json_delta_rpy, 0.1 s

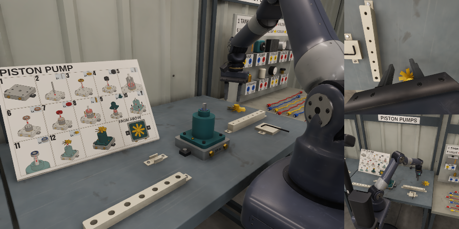R 514 -310 89, 0 1 -100, 95 31 0, 44. Base. Camera -19 519 352, 70 -62 -34, -66 -75 1

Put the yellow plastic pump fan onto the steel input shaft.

{"arm": {"position": {"x": 7.6, "y": -22.2, "z": -8.6}, "rotation": {"roll": -0.1, "pitch": 0.0, "yaw": 4.8}}}
